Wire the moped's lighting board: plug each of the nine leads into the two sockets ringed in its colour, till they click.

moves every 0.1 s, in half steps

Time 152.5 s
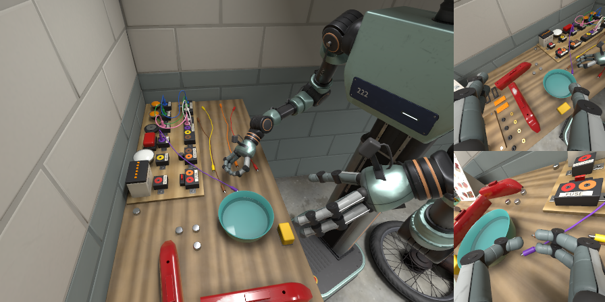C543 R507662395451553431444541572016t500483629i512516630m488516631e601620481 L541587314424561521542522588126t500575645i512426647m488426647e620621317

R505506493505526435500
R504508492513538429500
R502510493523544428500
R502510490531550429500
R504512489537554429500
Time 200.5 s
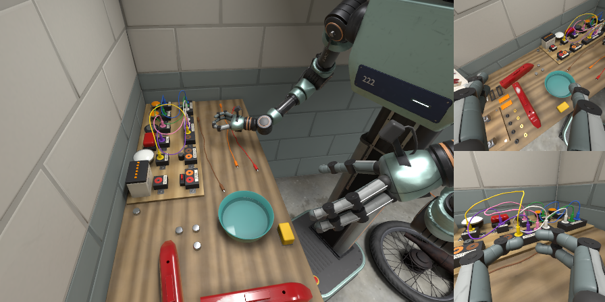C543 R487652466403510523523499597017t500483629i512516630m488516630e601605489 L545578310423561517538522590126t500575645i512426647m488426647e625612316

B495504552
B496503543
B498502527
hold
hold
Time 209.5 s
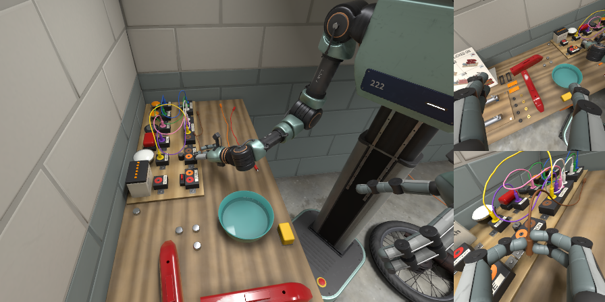C543 R474658424426536557565517574004t500489628i512509630m488511630e578620438 L560577299421561508526522594126t500575645i512426647m488426647e637612315

R444480555570452533500
R443488551555462522500
R450496540536476514500
R462500527519488507500
R478502514507496502500
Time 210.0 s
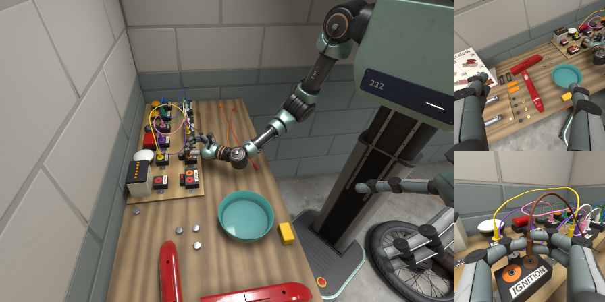C543 R461656434410505544544495590004t500489628i512509630m488511630e574619448 L560577300421561508526522594126t500575645i512426647m488426647e637612315

hold
R500498503
hold
hold
hold
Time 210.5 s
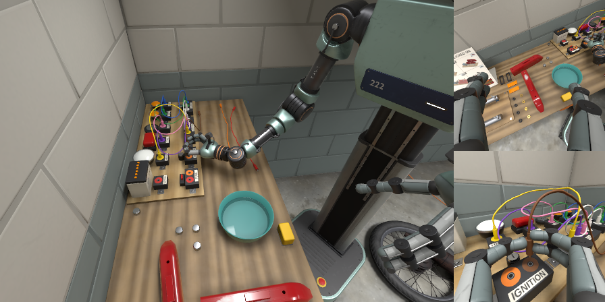C543 R460656435410505544544495590004t500489628i512509630m488511630e573619448 L560577299421561508526522594126t500575645i512426647m488426647e637612315

hold
hold
hold
hold
hold
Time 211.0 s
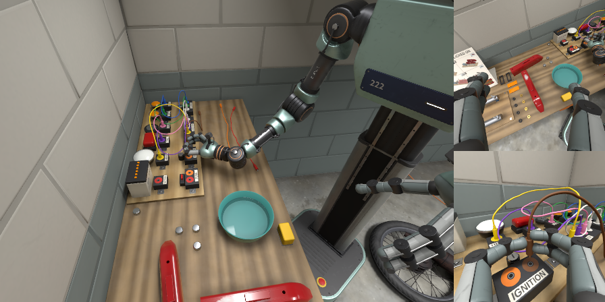C543 R460656435410505544544495590004t500489628i512509630m488511630e573619448 L560578299421561508526522594126t500575645i512426647m488426647e637612315

hold
hold
hold
hold
R501504502494500502500t500515491i500488493m500486492
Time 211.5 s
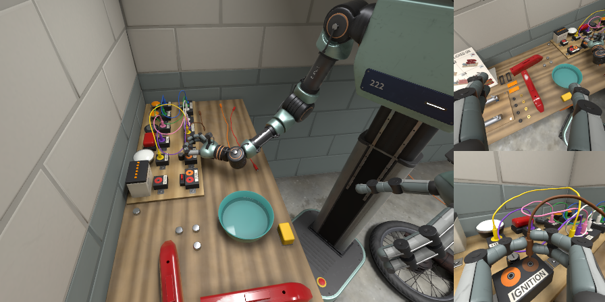C543 R460656435410505544544495590004t500489628i512509630m488511630e573619448 L560578299421561508526522594126t500575645i512426647m488426647e637612315

R503510503488500505500t500519486i500484490m500482489
R503512503490500503500i500483489
R504514502494500502500t500520485m500481488
R501514502
R501514502
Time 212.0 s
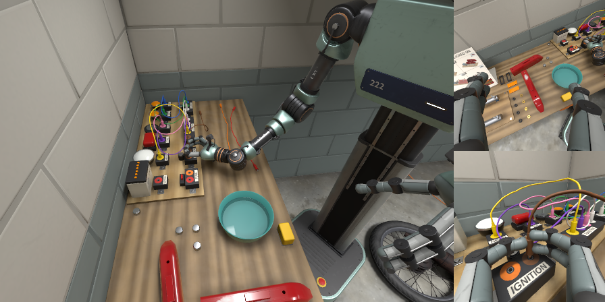C543 R461660435410506544544501590003t500489628i512508629m488510630e573619447 L560577299421561508526522594126t500575645i512426647m488426647e637612315

R501514502
R504516502499500498500
R507520502
R507524502499500496500
R508528504499500493500
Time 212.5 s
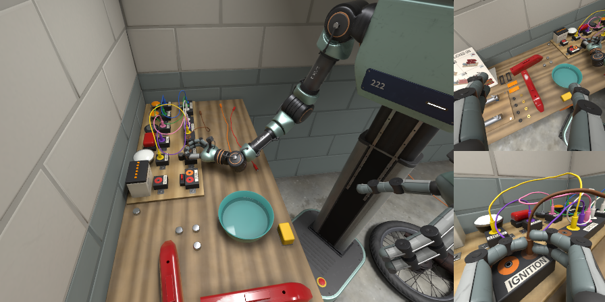C543 R461663435410506544544501590003t500489629i512508629m488511630e572619445 L560577299421561508526522594126t500575645i512426647m488426647e637612315

R510528505
R511528507
hold
R511528507
hold
R511526507
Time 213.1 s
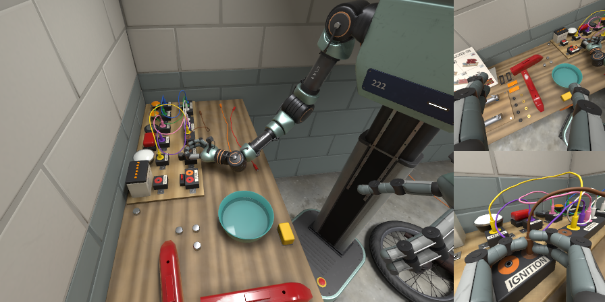C543 R461663435410507544544501590003t500489629i512508629m488511631e571619445 L561578299421561508526522594126t500575645i512426647m488426647e637612315

R508520504
R505512503500500500500
R503504503
R501498502500500503500
R501496502
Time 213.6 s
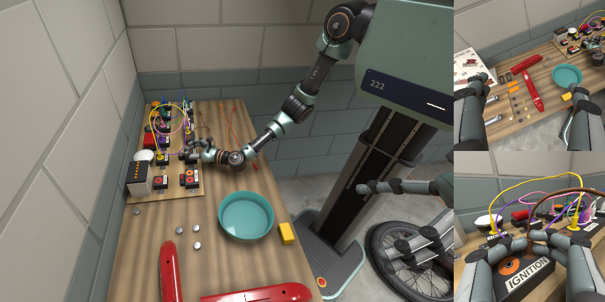C543 R461663435410506544544502590003t500489629i512508629m488511631e572619446 L560578299421561508526522594126t500575645i512426647m488426647e637612315

R501496502i500483490
Rt500515489i500489493m500486491
Rt500503497i500500499m500497497
Rt500495501i500507501m500504500
Rt500494501i500508501m500505500
Rt500494501i500508501m500505500
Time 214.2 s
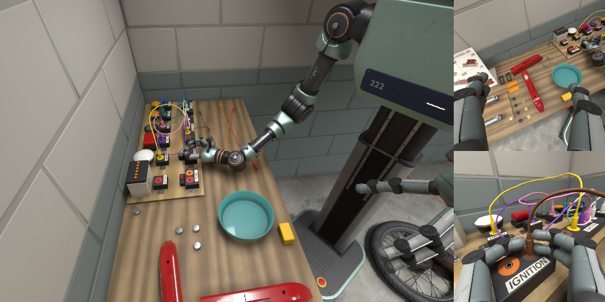C543 R461662435410506544544502590012t500485629i512514630m488514631e572619446 L560577299421561508526522594126t500575645i512426647m488426647e637612315

Ri500504501
Rt500499500m500501500
R504496499
R513494497
R527492495
R557484499
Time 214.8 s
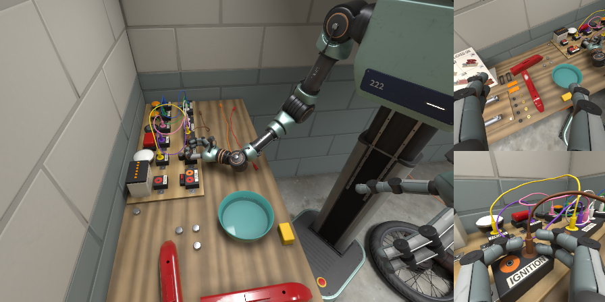C543 R463662435410506544544502590017t500483629i512517631m488516630e574619446 L560578299421561508526522594126t500575645i512426647m488426647e637612315

R583474508500498500500
R606466520
R611460526
R596460523
R576462519503502500500
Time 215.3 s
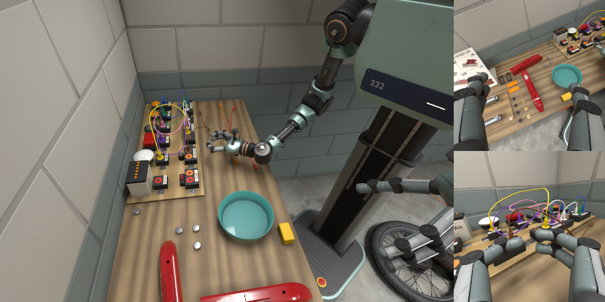C543 R487653439410507543543502590017t500483629i512517631m488516630e597617459 L560577300421561508526522594126t500575645i512426647m488426647e637612315

R549476511
R531490508500500500500
R515498505
hold
hold
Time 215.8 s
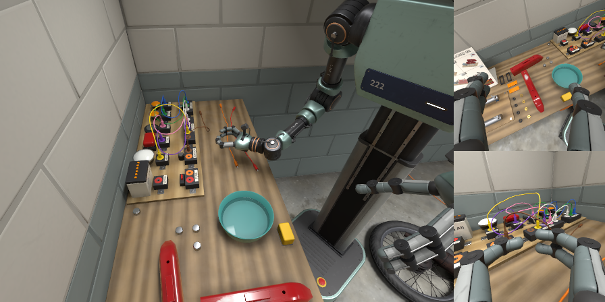C543 R494650440410507543543501590017t500483629i512517631m488516630e604615461 L560577299421561508526522594126t500575645i512426647m488426647e637612315

hold
hold
R503508500e500512497 L503510500e500510500
R503526500e500528497 L501526502e500528500
R501540502e499542498 L501540502e500540500
R501540502e499544498 L501540502e499544498
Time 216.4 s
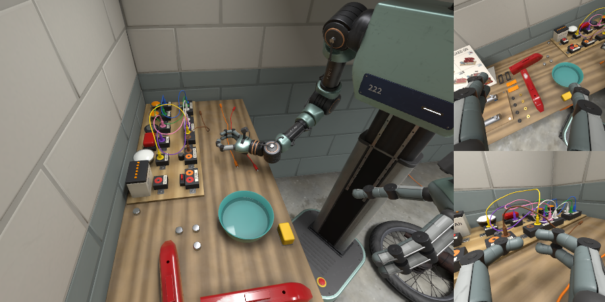C543 R495655440410507543543501590017t500483629i512517631m488516630e604620461 L560582299421561508526522594126t500575645i512426647m488426647e637616315

R501534502e500540500 L503534500e497538497
R501520502e500524500 L503518500e497522497
hold
R503498500
hold
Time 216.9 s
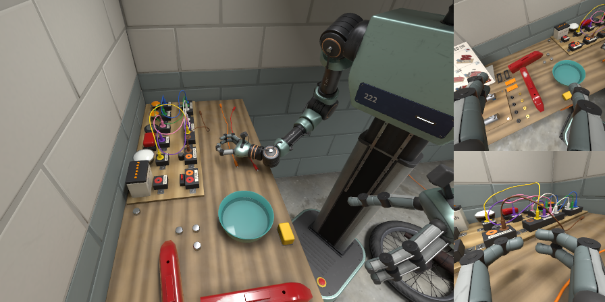C543 R494660440410507543543501590017t500483629i512517631m488516630e604625461 L560587299421561508526522594126t500575645i512426647m488426647e637622315

hold
R502500514
R506500532496502498500
R514504559483504496500
R519508581468508493500 L503498503
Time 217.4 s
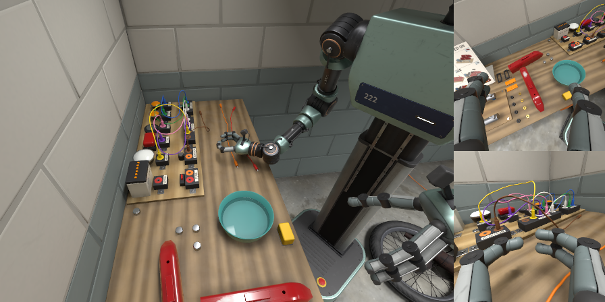C543 R496661446411510544544505590017t500483629i512517631m488516630e604623467 L560587299421561508526522594126t500575645i512426647m488426647e637622315

R525510594450518487500
R525508591435526485500
R526508580433534483500
R527508572439540484500
R527506566449548486500
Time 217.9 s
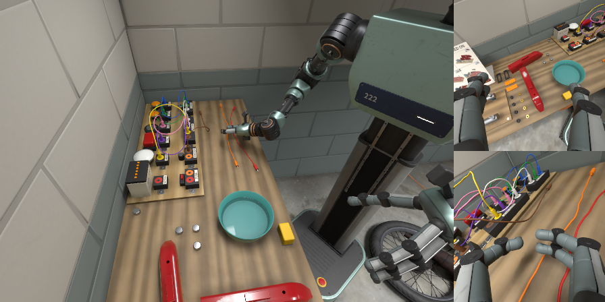C543 R502664468425544549565539565017t500483629i512517631m488516630e591604495 L560587300421561508526522594126t500575645i512426647m488426647e637622315

R529506568457556489500
R529506568462564493500
R527504569472572495500
R524502571478580495500
R522500573485586497500
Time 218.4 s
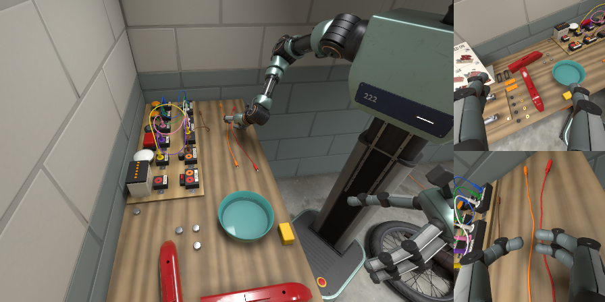C543 R510667486461566565588547505017t500483629i512517631m488516630e563582505 L560587299421561508526522594126t500575645i512426647m488426647e637622315

R519500575489592496500
R517500575492598499500
R512496576495604507500
R510496573496600508500
R507494573494598502500
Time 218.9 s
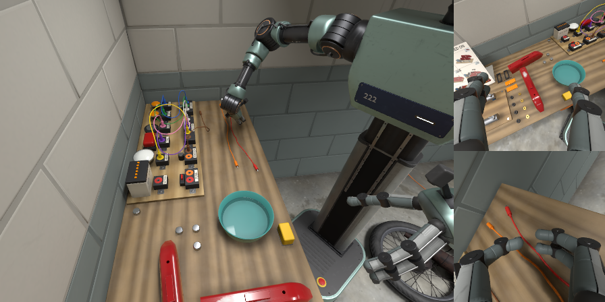C543 R515667505519570569560547435016t500483629i512517631m488516630e544567501 L560587299421561508526522594126t500575645i512426647m488426647e637622315

R503494566486594496500
R498494554477586498500
R492494552475586508500
R482492552478586521500
R474490553483592530500
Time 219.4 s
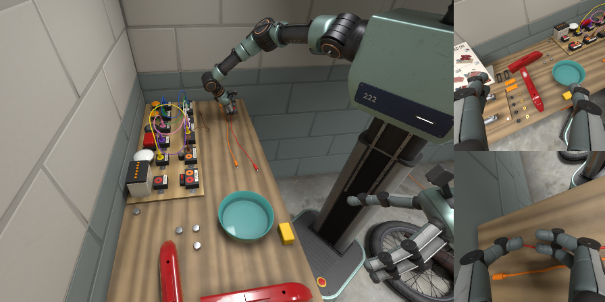C543 R514666519554581523490533406016t500483629i512517631m488516630e543568500 L560587300421561508526522594126t500575645i512426647m488426647e637622315

R463488552489592536500
R455490549491594539500
R448492544495596541500
R446494533500584537500
R443494522506564529500
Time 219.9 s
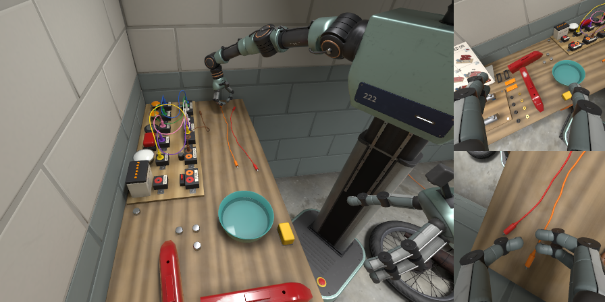C543 R500665530525595482418511444016t500483629i512517631m488516630e544573499 L560587300421561508526522594126t500575645i512426647m488426647e638622315

R442494515511548525500
R444496511512540524500
R431498511516532528500
R406502507524520537500
R399506499526508540500
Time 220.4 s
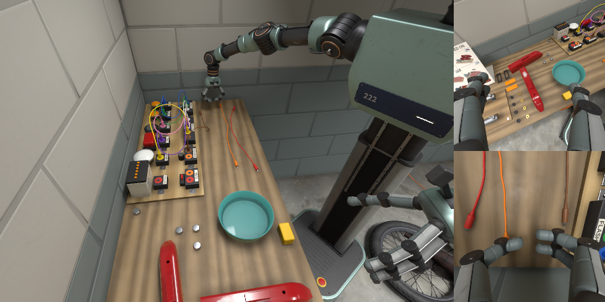C543 R481665533495599491403492475016t500483629i512517631m488516630e543571499 L560587300421561508526522594126t500575645i512426647m488426647e638622315

R412512496521504537500
R435514495513502531500
R462514495507500523500
R483508499504498515500
R497504500
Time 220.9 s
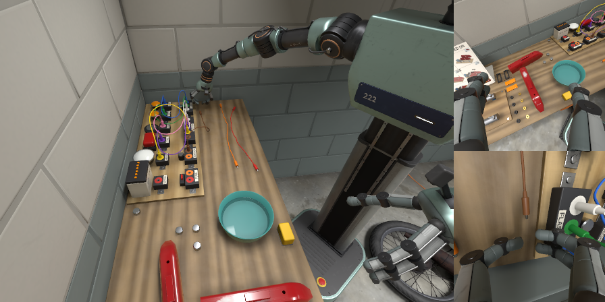C543 R465669533471596502407473475016t500483629i512517631m488516630e544574498 L560587300421561508526522594126t500575645i512426647m488426647e638622315

hold
hold
hold
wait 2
R504494499
hold
